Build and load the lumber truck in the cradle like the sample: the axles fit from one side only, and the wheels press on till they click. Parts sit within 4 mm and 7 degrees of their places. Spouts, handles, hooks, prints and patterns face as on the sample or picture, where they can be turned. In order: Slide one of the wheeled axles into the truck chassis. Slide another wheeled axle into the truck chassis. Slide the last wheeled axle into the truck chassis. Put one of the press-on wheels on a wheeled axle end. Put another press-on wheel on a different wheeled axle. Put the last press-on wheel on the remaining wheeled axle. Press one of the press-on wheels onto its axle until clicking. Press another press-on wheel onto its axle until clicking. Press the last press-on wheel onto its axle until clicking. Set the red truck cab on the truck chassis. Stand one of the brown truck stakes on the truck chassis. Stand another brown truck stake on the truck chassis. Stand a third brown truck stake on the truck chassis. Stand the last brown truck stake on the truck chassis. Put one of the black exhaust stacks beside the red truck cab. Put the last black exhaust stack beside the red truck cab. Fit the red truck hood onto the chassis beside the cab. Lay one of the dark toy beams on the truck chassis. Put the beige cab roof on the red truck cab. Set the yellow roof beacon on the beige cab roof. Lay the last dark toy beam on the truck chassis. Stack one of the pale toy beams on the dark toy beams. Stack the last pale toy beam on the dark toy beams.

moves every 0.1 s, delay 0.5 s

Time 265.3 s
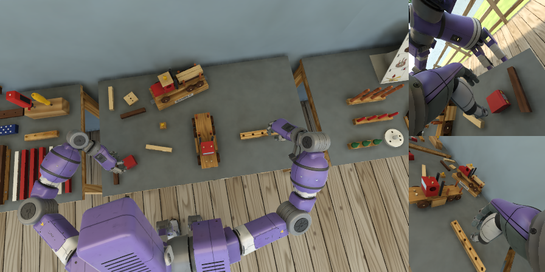C575 R577735315500600500439500579015t515532625i524562626m506561625r490541566e584720234 L404767291529594518447500585067t515494625i524412626m506412625r490460566e352719239

hold
hold
hold
hold
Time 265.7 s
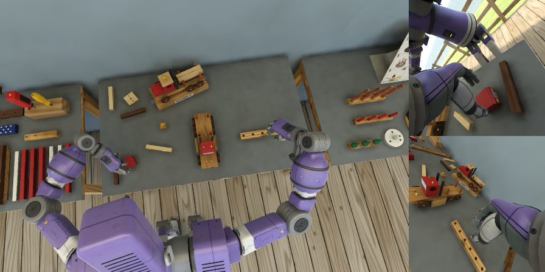C575 R577735315500600500439500579015t515532625i524562626m506561625r490541566e584720234 L404777291529594518447500585067t515494625i524412626m506412625r490460566e353723239

hold
L503508502
L505515504
L507519504
L506518504501500500500
L505517503
L504513502
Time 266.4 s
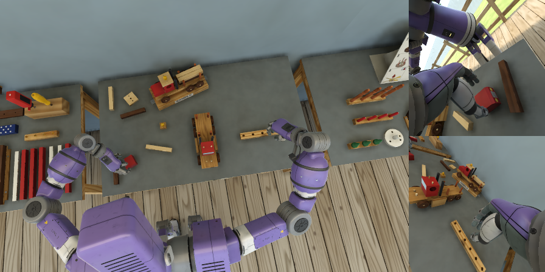C575 R577735315500600500439500579015t515532625i524562626m506561625r490541566e584720234 L405778291529594518447500585067t515495625i524412626m506412625r490460566e353723239

L503507501
hold
L500500500
hold
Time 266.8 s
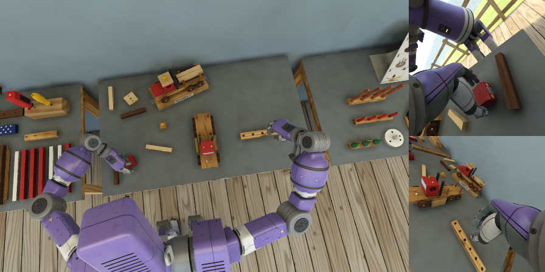C575 R577735315500600500439500579015t515532625i524562626m506561625r490541566e584720234 L407786293529594518448500585067t515494625i524412626m506412625r490460566e356727241

hold
Lt500496500i500504500m500505500
hold
Lt500496500i500504500m500505500
Lt500496500i500504500m500505500
Lt500496500i500504500m500505500
Lt500496500i500505500m500505500
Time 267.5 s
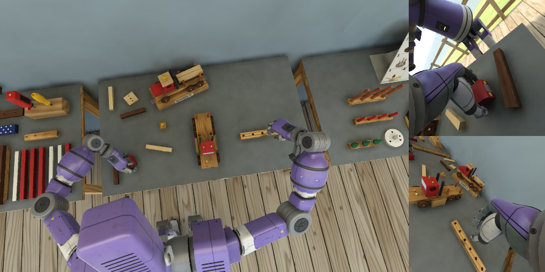C575 R577735315500600500439500579015t515532625i524562626m506561625r490541566e584720234 L408787293529594519447499585066t515494625i524413626m506413625r490460566e357728242

Lt500496500i500505500m500505500
Lt500496500i500505500m500505500
Lt500501500i500505500m501500500
Lt500496499i500502499m500502499
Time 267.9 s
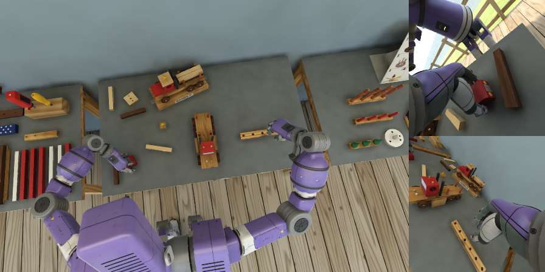C575 R577735315500600500439500579015t515532625i524562626m506561625r490541566e584720234 L408787293529594519447499585056t515489625i524418626m506419625r490460566e357728242

Lt501486498i499505499m500506498r500499498
Lt501476496i499508498m500510497r500500497
L500493500t501476496i499511498m500511497r500500497
L500480500t501476496i499512498m500513497r500500497e496489499
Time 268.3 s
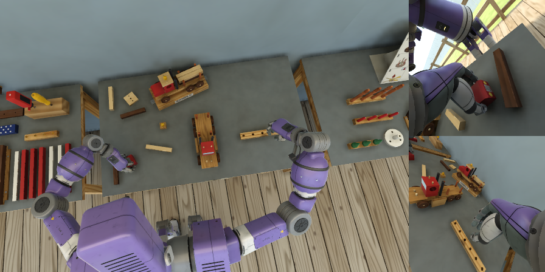C575 R577735315500600500439500579015t515532625i524562626m506561625r490541566e584720234 L408787293529594519447499585049t515487625i524423626m506423626r490460566e357728242

L510472500500497500500m499513497r500500497e496486500
L527473498500491499500i499512498r500500497e497490500
L543478496500486499500r500499497e500495502
L552484495500483500500e503497504
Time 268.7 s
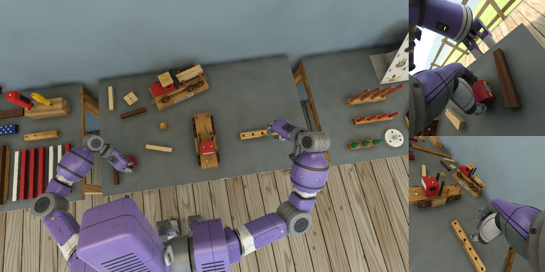C575 R577735315500600500439500579015t515532625i524562626m506561625r490541566e584720234 L408787293529594519447499585047t515485624i524423625m507424625r490460563e356728242

L556488495499482500500m500512497r500499498e507498508
L557489495499482499500e510498512
L558489495500481499500r500499498e513497515
L559489495500481499500e516495518
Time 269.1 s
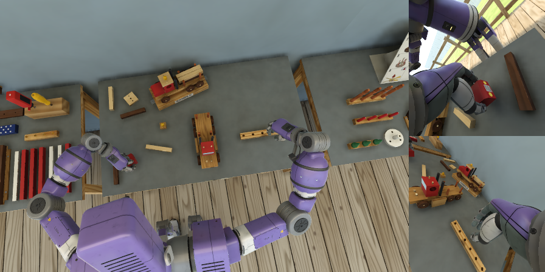C575 R577735315500600500439500579015t515532625i524562626m506561625r490541566e584720234 L415777293527594521440499580047t515486624i524424625m506424625r490460560e355723242

L559489495500481499500
L558489495500481499500
L559489495501481499500
L560489495501481499500
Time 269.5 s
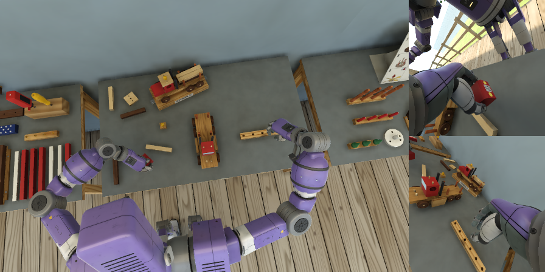C575 R577735315500600500439500579015t515532625i524562626m506561625r490541566e584720234 L441771291520594527420499560047t515486624i524424625m506424625r490458557e359722247

L559489495500482500500e544485528
L559489496500482500500
L558489496500481499500
L559489496501481499500
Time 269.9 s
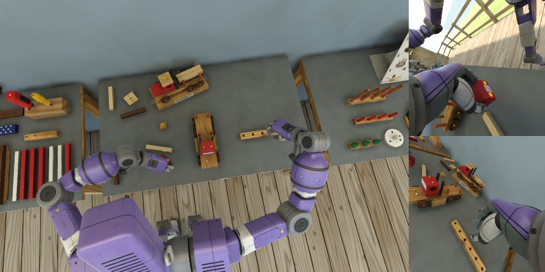C575 R577735315500600500439500579015t515532625i524562626m506561625r490541566e584720234 L461767290513594531408500539047t515486624i524424625m506424625r490458556e370718257

L555492499501482500500
L550498503501483500500
L537506507501487499500
L517514511
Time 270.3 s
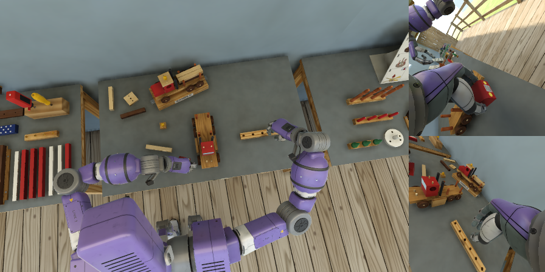C575 R577735315500600500439500579015t515532625i524562626m506561625r490541566e584720234 L486763288504594533401499513047t515486624i524424625m506424625r490458556e390714268

L503514511e505504500
L499507506500500500500e500501500
hold
hold
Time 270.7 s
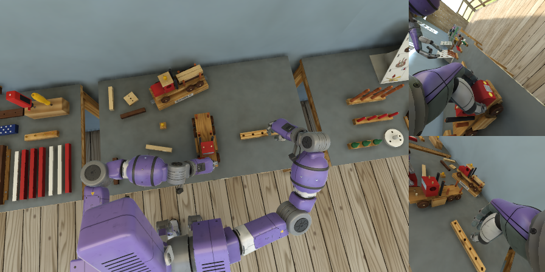C575 R577735315500600500439500579015t515532625i524562626m506561625r490541566e584720234 L507760288496594534401500488047t515486624i524424625m506424625r490458556e412714272

hold
hold
hold
hold
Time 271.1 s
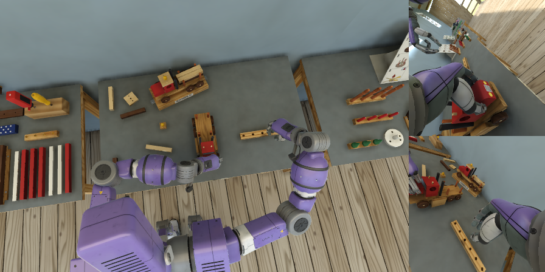C575 R577735315500600500439500579015t515532625i524562626m506561625r490541566e584720234 L509765291495594534401500485047t515486624i524424625m506424625r490458556e413716272

L500501501501500500500
L500503503
L500504504502500501500
L500504504502500501500
L500504503
L500505501e500508499
L500505500e500512498
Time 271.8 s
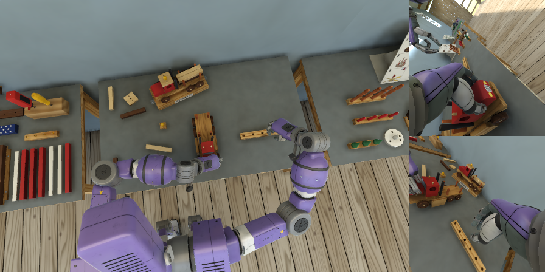C575 R577735315500600500439500579015t515532625i524562626m506561625r490541566e584720234 L509765292495594534401500485047t515486624i524424625m506424625r490458556e413716272

L500506500e500513498
L500506500e500511498
L500507500
L500507500
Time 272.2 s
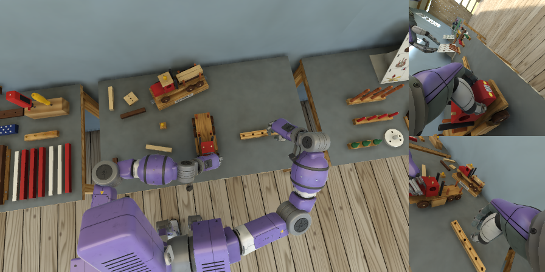C575 R577735315500600500439500579015t515532625i524562626m506561625r490541566e584720234 L509767293494593536401500485047t515486624i524424625m506424625r490458556e413717272

L500508500
L499508500t503476496r500499500
hold
L500504501
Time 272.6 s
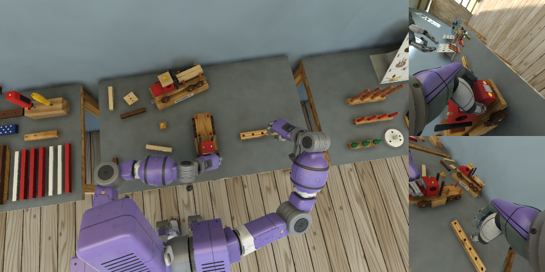C575 R577735315500600500439500579015t515532625i524562626m506561625r490541566e584719233 L509769293494593536401500485046t515486624i524424625m506424625r490458556e413722271

hold
hold
hold
L499503501t502487499i499505500m500506499
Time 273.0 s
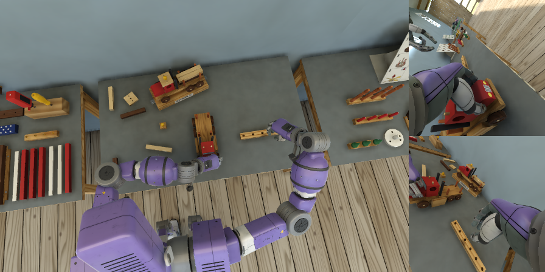C575 R577735315500600500439500579015t515532625i524562626m506561625r490541566e584720233 L509770293495593536401500485046t514486624i524424625m506424625r490457556e413723271

L499502501t500499500i500500501m500501500
Lt500501500i500499500m500499500
L500500501t500501500i500499500m500499500
L500490500t500502500i500498499m500498500
L500479500t500502500i500497500m500497500
L500471500t500506500i500493500m500493500r500502504
L497468499t501503500r500501505
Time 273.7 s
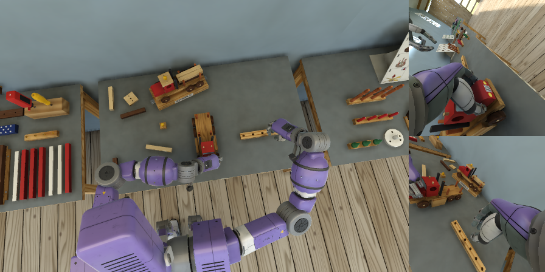C575 R577735315500600500439500579015t515532625i524562626m506561625r490541566e584720233 L509771293494593536401500485050t514488624i524423626m507423625r490457556e413723271

L480476498498500500500r500501505
L460486498497500499500t500499500r500501505e460491498
L447496497495500499500t500499500r500501504
L444501496495500499500r500501504
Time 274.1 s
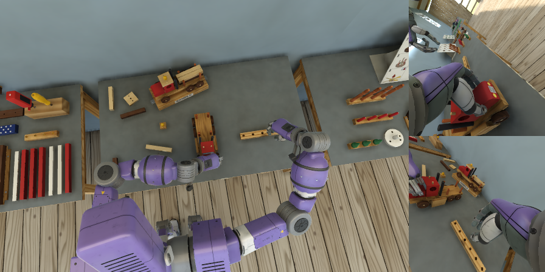C575 R577735315500600500439500579015t515532625i524562626m506561625r490541566e584720233 L509762293494593536401500485059t514492625i524418625m507417625r490458558e413719271

L443503496494500500500
L443504496494500500500
L443504496494500500500e448501475
L443505496495499499500e449500470
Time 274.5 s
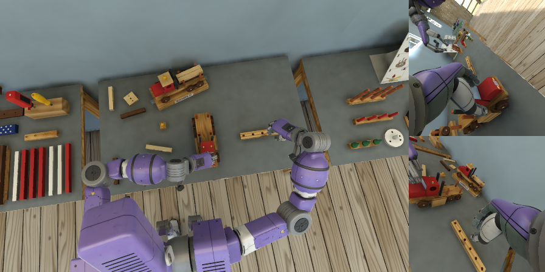C575 R577735315500600500439500579015t515532625i524562626m506561625r490541566e584720234 L495757292495594533401500485061t515492624i524415625m507415625r490459564e400715270

L443506496495499499500e453500467
L443509496494500500500
L445511497494500500500
L444512497494500500500
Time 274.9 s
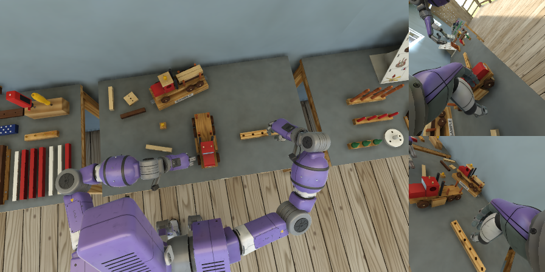C575 R577735315500600500439500579015t515532625i524562626m506561625r490541566e584720234 L469758289496597525401500485061t515491624i524415625m507415625r490460566e377717262

L444514497495500500500
L444515497495500500500
L445517496495500500500e478501463
L446518496495500500500e481499465
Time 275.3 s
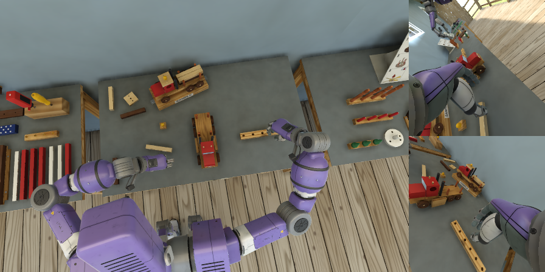C575 R577735315500600500439500579015t515532625i524562626m506561625r490541566e584720234 L448761287498598518401500485061t515491624i524415625m507415625r490460566e358718246

L446518497495500500500e485499469
L445518497494500499500e488500472
L448516497495500499500e491500476
L454515497496500500500e494500482
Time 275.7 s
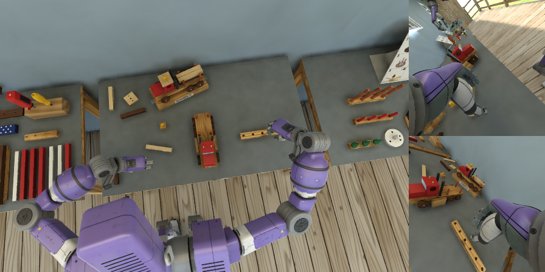C575 R577735315500600500439500579015t515532625i524562626m506561625r490541566e584720233 L422768285499599511401500485061t515491624i524415625m507415625r490460566e347719230

L464512498497500501500e497500490
L475508499497500501500
L486505499
hold
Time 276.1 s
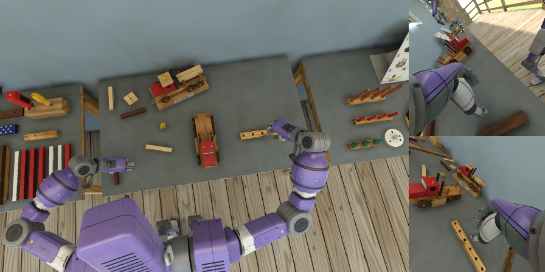C575 R577735315500600500439500579015t515532625i524562626m506561625r490541566e584720234 L402775283500600504401501485061t515491624i524415625m507415625r490460566e342719218

hold
hold
hold
hold
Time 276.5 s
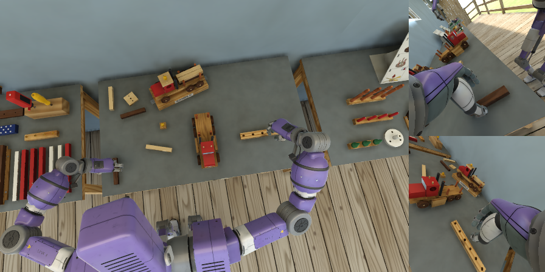C575 R577735315500600500439500579015t515532625i524562626m506561625r490541566e584720233 L391778282500600500401500485061t515491624i524415625m507415625r490460566e341719214

hold
L500508500t500495500i500506500m500506500
L500517500t500489500i500511500m500511500
L500521500t500489500i500511500m500511500
L500520500t500497500i500501500m500501500
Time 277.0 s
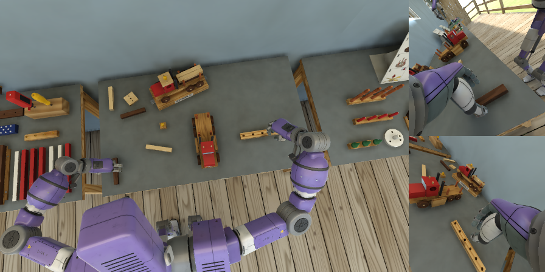C575 R577735315500600500439500579015t515532625i524562626m506561625r490541566e584720234 L391778282500600500401500485061t515491624i524415625m507415625r490460566e341719214

L500517500t501490498i500505499m500505498r500500498
L500514500t500498500i500502500m500502500r500501500
L500509500t500496500i500504500m500504500r500501500
Lt501489498i499507499m499507499r500500498
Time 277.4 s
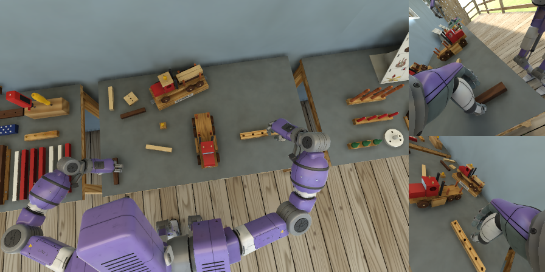C575 R577735315500600500439500579015t515532625i524562626m506561625r490541566e584720234 L391785282500600500401500485041t515482625i524426625m507426625r490460566e341721215

Lt500501500i500499500m499500500r500499500
Li500498501m500498501
Lr500500502
Li500499500
